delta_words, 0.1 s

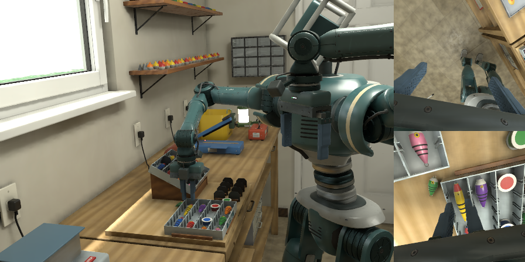R -54 528 1323, 0 100 0, 96 0 -28, 20. L 215 227 820, 0 100 0, -39 0 92, 110. Base. Camera 603, -1 22 98, 100 5 0

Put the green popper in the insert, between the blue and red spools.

R left 7 up 6 away 12 tipaway 3 tipright 1 L right 0 B500500500
